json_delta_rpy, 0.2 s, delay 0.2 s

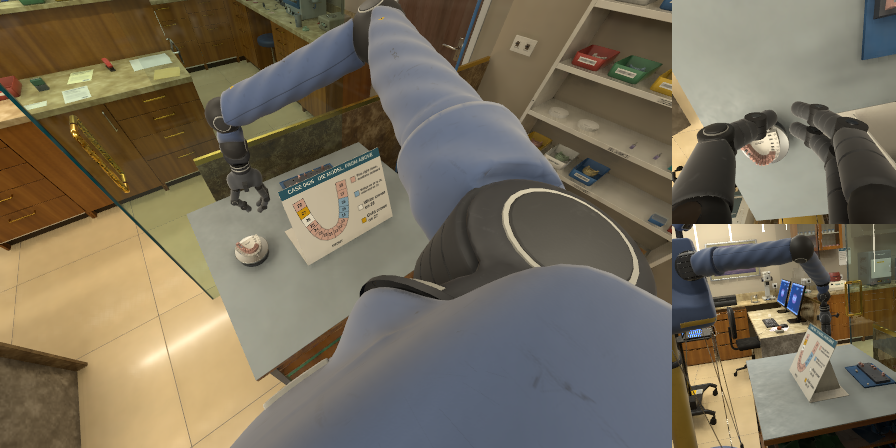R 779 -294 1017, 2 3 -100, -47 -88 -3, 17, tips 0 -21 177, 15 18 178, -15 19 178. Base. Head -45 52. Camera 112 -60 1732, 43 -43 -79, -71 -71 0

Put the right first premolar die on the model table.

{"arm": {"position": {"x": 19.4, "y": -42.7, "z": -5.0}, "rotation": {"roll": -0.2, "pitch": 0.8, "yaw": -6.6}}}
